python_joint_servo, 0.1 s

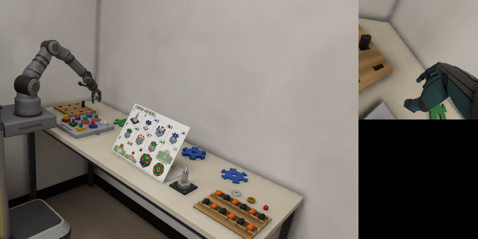R joints -24 37 -19 100 50 13 -43, 577 94 920, -2 0 -100, 99 17 -2, 29, tips 12 11 104, 13 68 105, 5 37 62. Torso joints 588. Base. Camera -680 -1651 1597, 74 58 -33, 65 -75 13
arm.servo_j([-0.423, 0.641, -0.338, 1.737, 0.878, 0.231, -0.755])
arm.gripper.move(0.029)
arm.move_thumb(0.012, 0.011, 0.104)
arm.move_index(0.013, 0.068, 0.105)
arm.move_middle(0.005, 0.037, 0.062)
torso.move(0.588)
base.move(0.000, 0.000, 0.000)

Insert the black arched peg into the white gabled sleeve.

arm.servo_j([-0.848, 0.865, -0.682, 1.533, 0.789, 0.336, -0.238])
arm.move_thumb(0.013, 0.011, 0.104)
